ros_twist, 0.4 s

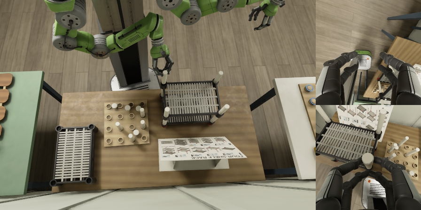R 277 141 321, 61 5 -79, 8 -100 0, 18, tips 18 -17 146, 18 17 145, -18 5 143, -18 -5 143. L 123 737 340, 0 -18 -98, 100 3 0, 51, tips 18 34 147, 18 -34 147, -18 -34 147, -18 33 147. Base. Camera 764 -48 1266, -32 11 -94, 27 96 2

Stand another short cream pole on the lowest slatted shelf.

right_twist: {linear: {x: 0.003, y: 0.001, z: -0.032}, angular: {x: 0.00, y: 0.00, z: 0.00}}
right_gripper: {position: 0.003}
right_thumb: {thumb_x: 0.000, thumb_y: 0.000, thumb_z: 0.000}
right_index: {index_x: 0.000, index_y: 0.000, index_z: 0.000}
right_middle: {middle_x: 0.000, middle_y: 0.000, middle_z: 0.000}
right_ring: {ring_x: 0.000, ring_y: 0.000, ring_z: 0.000}
left_twist: {linear: {x: 0.000, y: 0.000, z: 0.000}, angular: {x: 0.00, y: 0.00, z: 0.00}}
left_gripper: {position: 0.051}
left_thumb: {thumb_x: 0.000, thumb_y: 0.000, thumb_z: 0.000}
left_index: {index_x: 0.000, index_y: 0.000, index_z: 0.000}
left_middle: {middle_x: 0.000, middle_y: 0.000, middle_z: 0.000}
left_ring: {ring_x: 0.000, ring_y: 0.000, ring_z: 0.000}
cmd_vel: {linear: {x: 0.000, y: 0.000}, angular: {z: 0.000}}
